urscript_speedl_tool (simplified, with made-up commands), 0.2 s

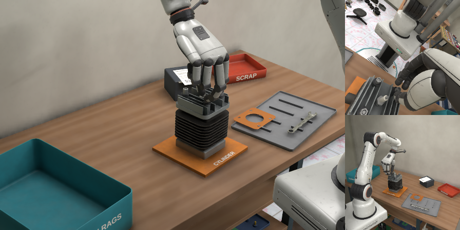R 107 688 1354, 0 100 1, 67 1 -75, 14, tips 21 49 177, 34 84 178, 9 84 178, -14 57 94, -30 55 85. Base. Camera 904, 1 49 87, 100 -2 0

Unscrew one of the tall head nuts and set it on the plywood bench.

speedl(in_tool([0.003, -0.002, 0.039, 0.01, -0.01, 0.63]), a=5)
rq_move(248)
set_thumb([0.000, 0.029, 0.000])
set_index([0.001, -0.028, 0.000])
set_middle([0.001, -0.025, 0.003])
set_ring([0.000, 0.000, 0.000])
set_little([0.000, 0.000, 0.000])
set_base([0.000, 0.000, 0.00])
